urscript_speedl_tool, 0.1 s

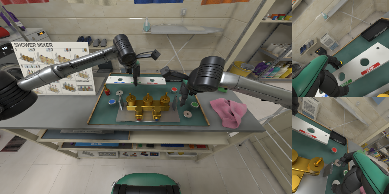R 164 326 294, -1 100 0, 32 0 95, 60, tips 15 10 124, 24 84 125, 6 84 125, -10 40 66, -22 39 60. L -51 318 418, 0 100 -1, -1 -1 -100, 53, tips 15 -13 124, 24 -80 126, 6 -80 125, -10 -42 56, -22 -42 51. Base. Head 1 39. Camera 449, 0 74 68, 100 0 0

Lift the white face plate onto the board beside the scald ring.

speedl(in_tool([0.149, -0.012, -0.080, -0.03, -0.07, 0.70]), a=5) # right
rq_move(96) # right
set_thumb([0.000, 0.000, 0.000]) # right
set_index([0.000, 0.000, 0.000]) # right
set_middle([0.000, 0.000, 0.000]) # right
set_ring([0.000, 0.000, 0.000]) # right
set_little([0.000, 0.000, 0.000]) # right
speedl(in_tool([-0.111, -0.167, 0.102, 0.00, 0.00, 0.00]), a=5) # left
rq_move(154) # left
set_thumb([0.000, 0.000, 0.000]) # left
set_index([0.000, 0.000, 0.000]) # left
set_middle([0.000, 0.000, 0.000]) # left
set_ring([0.000, 0.000, 0.000]) # left
set_little([0.000, 0.000, 0.000]) # left
set_base([0.000, 0.000, 0.00])
set_head([0.00, 0.00])
